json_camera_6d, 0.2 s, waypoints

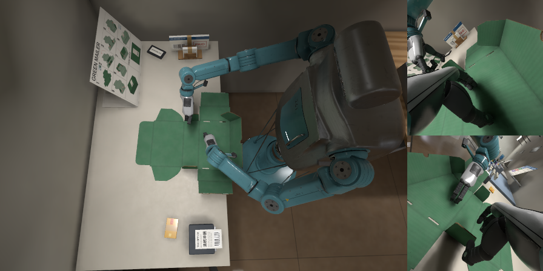R -71 -101 1236, -3 32 95, -6 95 -32, 29, tips 16 16 107, 16 78 107, 6 44 77. L 34 55 1250, -4 31 95, 29 91 -28, 75, tips 17 1 124, 21 -88 126, 4 -90 125. Base. Camera 1218, 3 -32 -95
{"right": {"position": [-0.071, -0.101, 1.236], "rotation": [0.998, 0.068, 0.014, -0.060, 0.946, -0.318], "gripper": 0.029, "thumb": [0.016, 0.016, 0.107], "index": [0.016, 0.078, 0.107], "middle": [0.006, 0.044, 0.077]}, "left": {"position": [0.034, 0.055, 1.250], "rotation": [0.956, -0.267, 0.123, 0.291, 0.914, -0.282], "gripper": 0.075, "thumb": [0.017, 0.001, 0.124], "index": [0.021, -0.088, 0.126], "middle": [0.004, -0.090, 0.125]}, "base": [0.000, 0.000, 0.000]}

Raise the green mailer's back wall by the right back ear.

{"right": {"position": [-0.072, -0.096, 1.260], "rotation": [0.998, 0.067, 0.009, -0.060, 0.946, -0.318], "gripper": 0.029, "thumb": [0.016, 0.017, 0.107], "index": [0.016, 0.078, 0.108], "middle": [0.006, 0.044, 0.075]}, "left": {"position": [0.036, 0.064, 1.264], "rotation": [0.957, -0.265, 0.116, 0.287, 0.920, -0.265], "gripper": 0.071, "thumb": [0.015, -0.005, 0.125], "index": [0.021, -0.090, 0.125], "middle": [0.004, -0.090, 0.125]}, "base": [0.001, 0.000, 0.000]}
